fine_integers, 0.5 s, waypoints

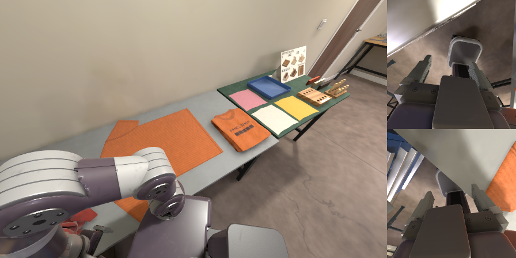R 287 -19 868, 0 0 -100, 0 -100 0, 94. L 282 208 867, 0 0 -100, 0 -100 0, 94. Base. Head -83 49. Camera -48 -77 1514, 8 -66 -75, -99 -12 0
28687,-1912,86751,31407,-2,-35,9400,28220,20841,86723,31411,-1,-54,9400,0,0,0,-14512,8497

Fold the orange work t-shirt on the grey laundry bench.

28610,-1957,86775,31404,10,-2,9400,28141,20815,86779,31413,-1,-10,9400,-5054,-4289,-3207,-14508,8498
